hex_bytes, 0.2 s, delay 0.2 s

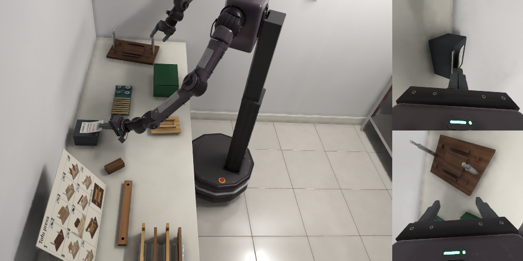R -121 1174 1927, -52 85 8, 80 46 39, 88. L -351 1283 1219, -92 33 20, -34 -94 -2, 0. Base. Camera 2180, 8 72 69, 99 -10 0

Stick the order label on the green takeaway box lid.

7FD8017FB80080080033F77D9736C979E809815FFF800800800
